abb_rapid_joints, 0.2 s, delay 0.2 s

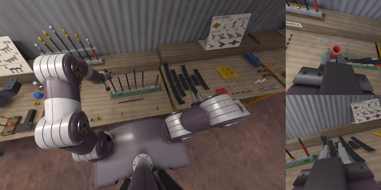R joints 88 37 75 66 -79 -90 1, 293 -495 235, 99 -15 0, -15 -99 1, 32. L joints -3 13 40 100 -1 -20 1, 559 158 319, 73 -5 -68, -6 -100 0, 22. Torso joints 769. Base. Camera 6 -14 907, 48 -9 -87, -19 -98 0
T_ROB_R: MoveAbsJ [87.6,37.3,75.4,65.7,-78.8,-89.7,1.1], vmax, fine, tool0;
T_ROB_R: g_MoveTo 32.2;
T_ROB_L: MoveAbsJ [-3.3,12.6,39.8,100.3,-0.8,-19.6,0.7], vmax, fine, tool0;
T_ROB_L: g_MoveTo 22.4;
Set_torso [769.5];
Set_base [0.0,0.0,0.0];

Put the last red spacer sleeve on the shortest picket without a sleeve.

T_ROB_L: MoveAbsJ [-3.3,19.3,43.4,97.0,-0.7,-26.6,0.5], vmax, fine, tool0;
T_ROB_L: g_MoveTo 0.1;
Set_base [-0.1,-0.1,0.0];
